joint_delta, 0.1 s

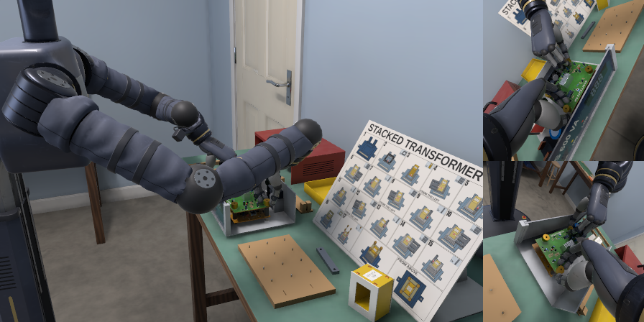R joints 56 21 -48 66 87 -99 -87, 544 -107 890, 0 0 -100, -55 84 0, 15, tips 13 31 124, 23 62 125, 5 59 124, -10 43 56, -22 41 51. L joints 54 29 -76 120 30 -80 57, 450 8 891, 0 0 -100, -90 45 0, 20, tips 15 -29 124, 24 -64 125, 7 -64 125, -10 -40 66, -21 -39 59. Torso joints 707. Base. Camera 244 -1077 1397, 22 90 -37, 97 -24 -2

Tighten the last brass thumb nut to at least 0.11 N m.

R504496497491501493486499t502499501i500497501m501499502r500497510l501497509 L497496500500491491512493t500495500i500499500m499505500r500500501l500500500
